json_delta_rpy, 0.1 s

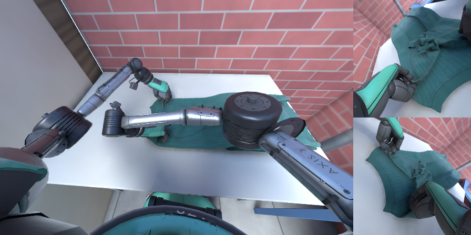R 366 153 815, 0 0 -100, 66 -75 0, 0, tips 15 51 118, 18 57 123, 4 58 123, -13 58 121, -28 61 110. L 577 176 815, 0 -2 -100, -12 99 -2, 0, tips 16 -46 120, 20 -59 123, 4 -57 122, -13 -59 122, -27 -61 109. Base. Head 10 45. Camera 137 14 1274, 59 12 -80, 17 -98 -2

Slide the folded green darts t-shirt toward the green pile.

{"right": {"position": {"x": -0.3, "y": -0.7, "z": -0.9}, "thumb": {"thumb_x": 0.4, "thumb_y": 1.9, "thumb_z": 0.0}, "index": {"index_x": -0.6, "index_y": -1.5, "index_z": 0.2}, "middle": {"middle_x": 0.6, "middle_y": -1.6, "middle_z": 0.2}, "ring": {"ring_x": 0.0, "ring_y": -1.7, "ring_z": -0.1}, "little": {"little_x": -0.1, "little_y": -1.6, "little_z": 0.0}}, "left": {"position": {"x": 0.0, "y": -0.4, "z": -0.9}, "index": {"index_x": 0.2, "index_y": 1.5, "index_z": 0.1}}}
